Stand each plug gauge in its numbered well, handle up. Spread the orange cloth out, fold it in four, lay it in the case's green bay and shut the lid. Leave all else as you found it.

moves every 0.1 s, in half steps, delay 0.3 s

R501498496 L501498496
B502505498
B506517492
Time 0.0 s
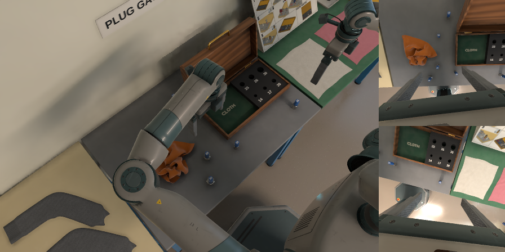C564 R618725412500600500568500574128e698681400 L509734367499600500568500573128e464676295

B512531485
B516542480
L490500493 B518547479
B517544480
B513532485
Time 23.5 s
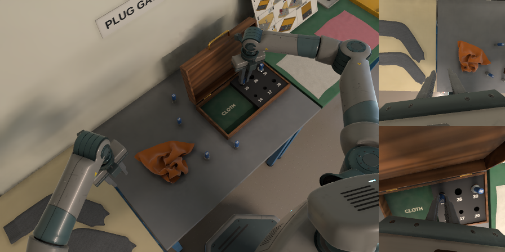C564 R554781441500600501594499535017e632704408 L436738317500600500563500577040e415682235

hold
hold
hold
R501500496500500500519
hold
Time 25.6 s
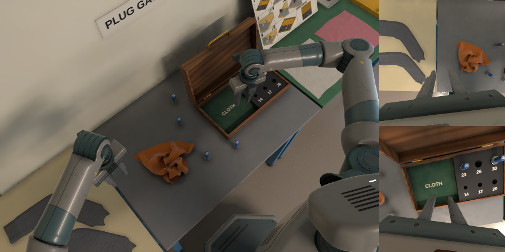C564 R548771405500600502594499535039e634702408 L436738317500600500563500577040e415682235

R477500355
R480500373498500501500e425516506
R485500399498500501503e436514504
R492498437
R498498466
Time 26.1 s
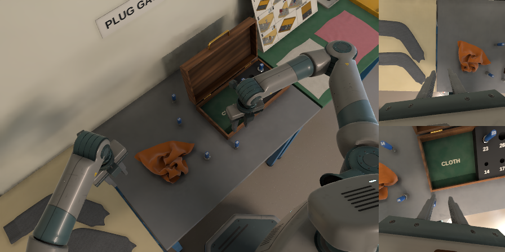C564 R543772376500600501594499535042e622706409 L436738317500600500563500577040e415682236

hold
R502500494498500499500
hold
hold
hold
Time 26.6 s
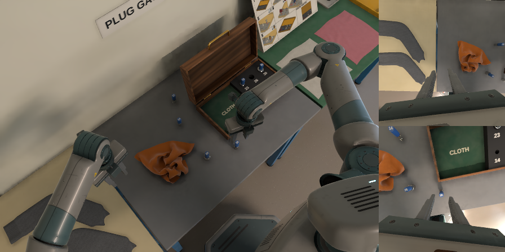C564 R542772365500600501594500535045e614708409 L436738317500600500564500577040e415682236

R499514498
R499532498
R499550498
R498558499
R498556499
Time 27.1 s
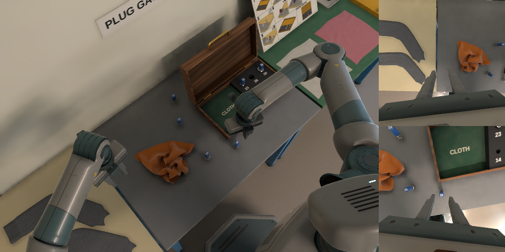C564 R542773365500600500594500535045e614708409 L436738317500600500563500577040e415682235

R501550498
R501534498
hold
hold
R502500499500500500464
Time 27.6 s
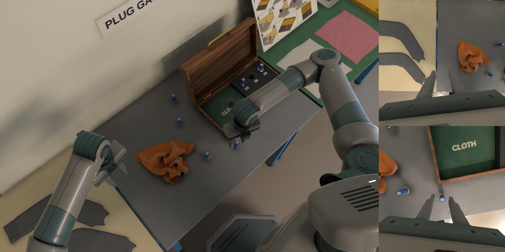C564 R541784365500600500594500535045e614714408 L436738317500600500563500577040e415682235

hold
hold
hold
hold
R501498498
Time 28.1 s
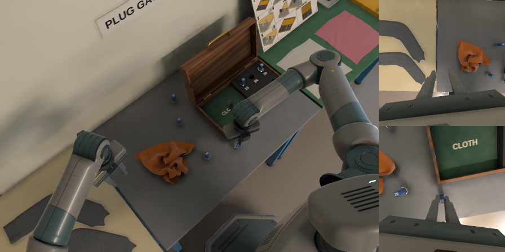C564 R541786365500600500594500535017e614716408 L436738317500600500563500577040e415682235

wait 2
R501474498
R502446501
R506412506
R514392517
R529400542
R547422571500500500500
R563454596e607450493
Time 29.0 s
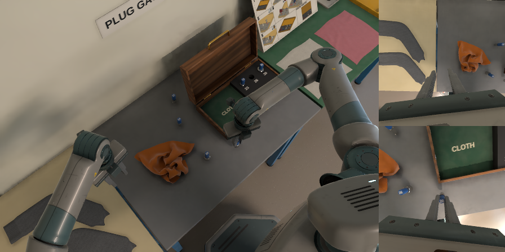C564 R541779365500600500594500535017e614712408 L436738317500600500563500577040e415682235

R571476610
R574490615
R576496615
R576498615
R575498617
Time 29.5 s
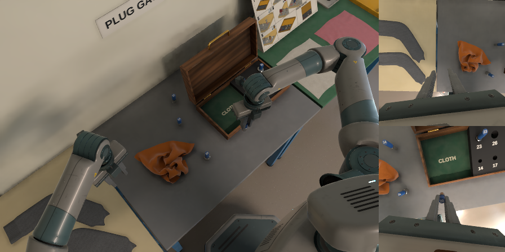C564 R550765379500600500594500535017e630701408 L436738317500600500564500577040e415682235

R575498617
R575498617
R575496617
R575496617e546486479
R575496617e534484483
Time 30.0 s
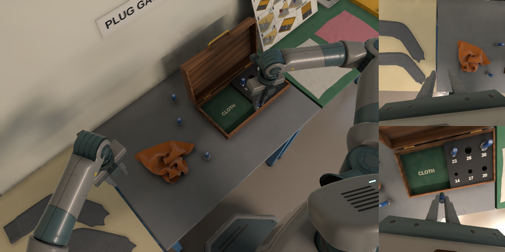C564 R565765403500600499594500535017e650698403 L436738317500600500563500577040e415682235

R576498615
R574500615
R571506610
R558524591
R543544565
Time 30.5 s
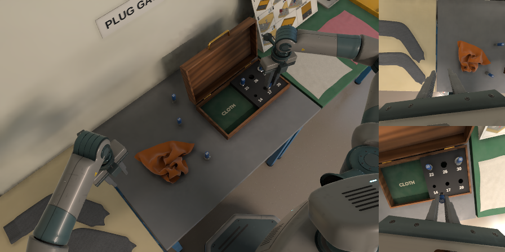C564 R579765427500600499594500535017e660695398 L436738317500600500563500577040e415682235

R526558537
R512560516
R503542503
R500522500
hold
